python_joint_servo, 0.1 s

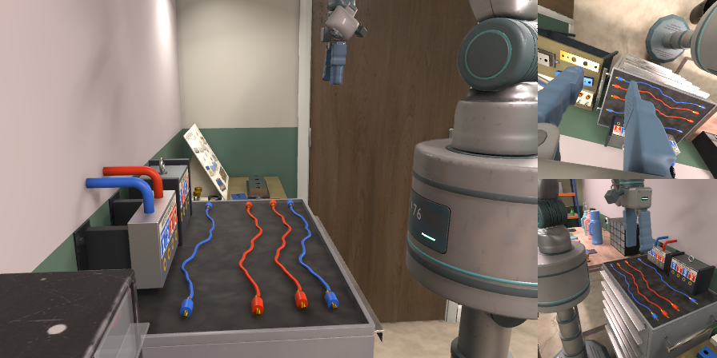R joints 66 12 113 1 52 -66, 220 -423 1326, 2 -3 -100, 1 100 -3, 64. Torso joints 445. Camera 567 707 1336, -14 -96 -24, -99 14 0
arm.servo_j([1.155, 0.208, 1.980, 0.013, 0.916, -1.149])
arm.gripper.move(0.064)
torso.move(0.445)

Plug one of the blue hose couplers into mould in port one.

arm.servo_j([1.176, 0.157, 2.107, 0.174, 0.652, -1.165])
arm.gripper.move(0.041)
